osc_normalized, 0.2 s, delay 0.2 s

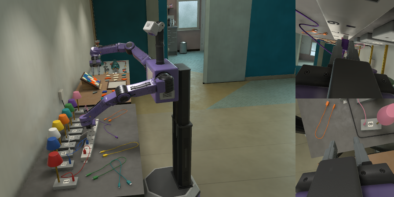R 531 -470 1152, 4 54 -84, 99 -16 -6, 40. L 600 -9 882, -9 -81 -58, 99 -11 0, 16. Base. Camera 470 1820 1757, -16 -92 -36, -98 19 -4

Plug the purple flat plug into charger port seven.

[0.000, 0.000, 0.000, 0.000, 0.000, 0.000, 0.14, -0.005, -0.001, -0.051, 0.000, 0.000, 0.000, 1.00, 0.000, 0.000, 0.000]
